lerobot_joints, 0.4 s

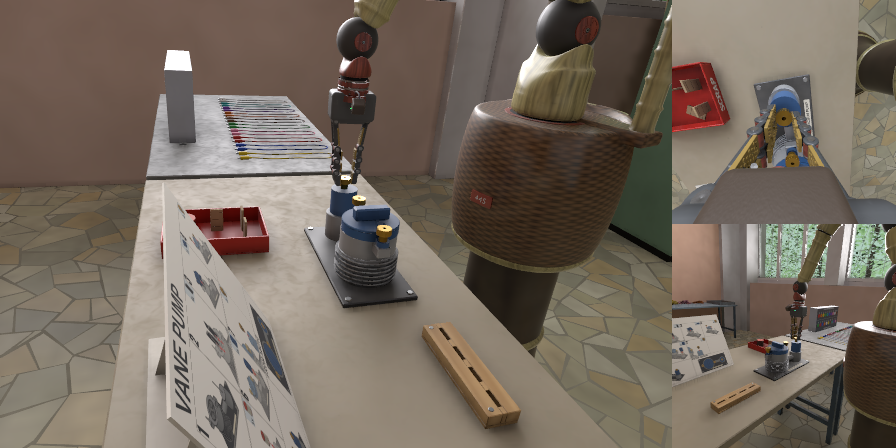R joints 19 14 42 99 1 25 95, 486 -153 161, 0 0 -100, -91 42 0, 24. Torso joints 357. Base. Camera 1085 655 515, -53 -73 -43, -83 56 7
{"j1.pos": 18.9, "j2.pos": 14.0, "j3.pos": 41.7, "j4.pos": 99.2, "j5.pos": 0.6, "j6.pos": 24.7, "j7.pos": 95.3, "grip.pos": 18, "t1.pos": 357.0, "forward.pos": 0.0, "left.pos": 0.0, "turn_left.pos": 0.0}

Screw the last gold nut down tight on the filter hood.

{"j1.pos": 18.8, "j2.pos": 13.9, "j3.pos": 41.7, "j4.pos": 99.3, "j5.pos": 0.2, "j6.pos": 24.5, "j7.pos": 147.2, "grip.pos": 0, "t1.pos": 357.0, "forward.pos": 0.0, "left.pos": -0.3, "turn_left.pos": 0.0}
